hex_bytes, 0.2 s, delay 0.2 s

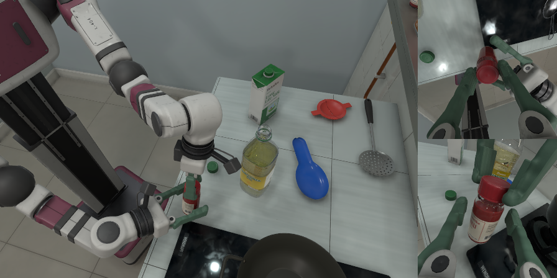R -72 615 267, 79 33 52, 57 -9 -82, 68. L -67 560 279, -16 97 -20, -18 -23 -96, 37. Camera 742, -4 81 59, 100 5 0

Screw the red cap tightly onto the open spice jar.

7F58027768008008005188197CE8077EE82B818B94
